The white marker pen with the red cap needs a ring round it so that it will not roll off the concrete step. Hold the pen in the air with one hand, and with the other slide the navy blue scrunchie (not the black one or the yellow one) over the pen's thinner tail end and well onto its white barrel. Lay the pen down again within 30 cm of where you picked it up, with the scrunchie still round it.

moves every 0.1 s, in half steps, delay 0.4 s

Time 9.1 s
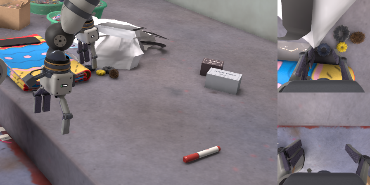C524 R459647512496600497559500419120e488527521 L468664672513598511566500424055e404574648

L501510503
L500510500
L500508500
L500506500
L502506501
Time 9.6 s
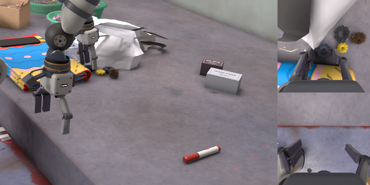C524 R459647512496600497559500419120e488527521 L469665673513599511566500425055e405576646

L500508500
L500508500
L500508500
L503506499
L500506500
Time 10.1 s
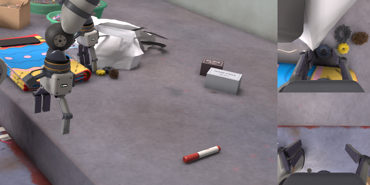C524 R459647512496600497559500419120e488527521 L469667673513598511565500424055e406577645

L500500500
hold
hold
hold
hold
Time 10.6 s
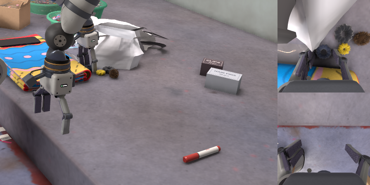C524 R459647512496600497559500419120e488527521 L469668673513599511566500424055e407579643

hold
hold
L500498500500500500484
hold
hold
hold
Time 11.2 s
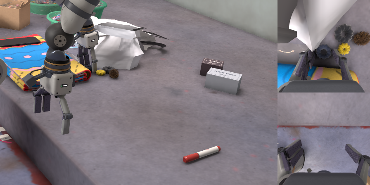C524 R459647512496600497559500419120e488527521 L469668673513598511566500424055e406578644

hold
hold
hold
hold
hold
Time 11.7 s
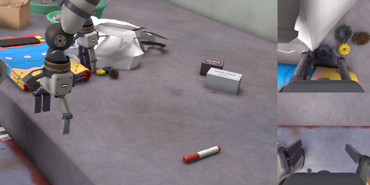C524 R459647512496600497559500419120e488527521 L469668673513598511566500425044e406578644

R505500504498506504460 L501486498
R508498511495514511460 L499468497
R517496524491526520460 L497438496
R523494535487538532500 L495420491502504501500
R529492547484548539500 L500418471505516498500
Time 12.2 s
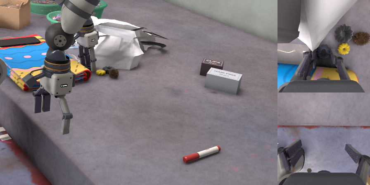C524 R459647512496600497559500419120e488527521 L469667673513598511566500425040e406578644

R531492550484554543460 L505432447509530495500
R532490553483556545460 L510454418514548493500
R534490554483556545460 L514468396520560492500
R533488556483556545460 L518478380522570491500
R533490556483556545460 L517480375522572491500
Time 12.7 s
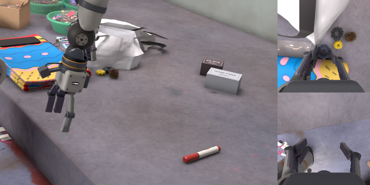C524 R464646519473596492534502406079e485523528 L469652669515598513561501421040e401562656

R531490555482558547469 L518480374524574492500
R531490555480558546500 L518480374525574490500
R532490553481558544500 L518480374523574489500
R534490554481558544500 L518480375523572489500
R534492554483558545500 L517482375522572491500e537490456
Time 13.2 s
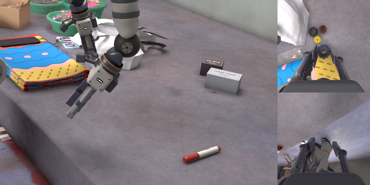C524 R472643531441581498494493400040e486532532 L472646647529594518521512403040e403553655

R536492555483558545500 L519480376523572489500e536492453
R536492555483558545500 L519482381522570491500
R536492555481560544500 L516482392520562490500
R536492555481560544500 L510486418514548493500
R539492554481560544500 L507490448509532495500
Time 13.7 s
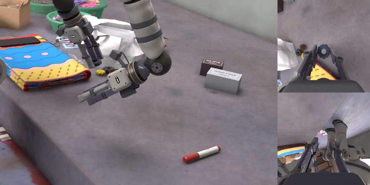C524 R481640546418553523455466418034e490555529 L476641614548587513461535415040e413547643

R539492554483560545500 L505496476
R538494556483560545500 L503500490501506498500
R526496566482556542500
R516500574484552539500
R504502566488538530500
